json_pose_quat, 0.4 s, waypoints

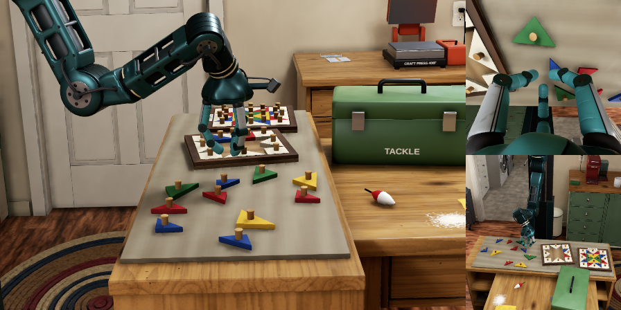R 478 -33 982, 1 1 -100, -49 -87 -1, 22, tips 0 -19 152, 17 10 152, -17 10 152. Base. Camera 524 -1511 1407, -3 96 -29, 100 2 -3
{"arm": {"position": [0.478, -0.033, 0.982], "rotation": [0.004, -0.968, 0.251, -0.002], "gripper": 0.022, "thumb": [0.000, -0.019, 0.152], "index": [0.017, 0.010, 0.152], "middle": [-0.017, 0.010, 0.152]}, "base": [0.000, 0.000, 0.000]}

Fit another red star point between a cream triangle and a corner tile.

{"arm": {"position": [0.457, -0.138, 0.975], "rotation": [0.001, -0.920, 0.393, -0.002], "gripper": 0.021, "thumb": [0.000, -0.018, 0.152]}}
